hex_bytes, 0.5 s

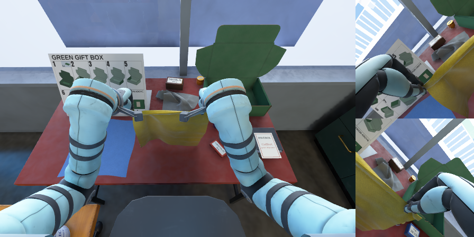R 77 388 311, 0 99 10, -1 -10 99, 0, tips 13 34 106, 14 46 106, 5 38 53. L -147 388 311, 1 100 10, 1 10 -100, 0, tips 13 -32 106, 16 -43 105, 5 -38 53. Base. Head 0 52. Camera 1464, 0 81 58, 100 0 0

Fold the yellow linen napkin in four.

80B8339C482E7FC801FFF8008008008008008008008008008027C79B27E67FD800FFF800800800800800800800800800800800800800800
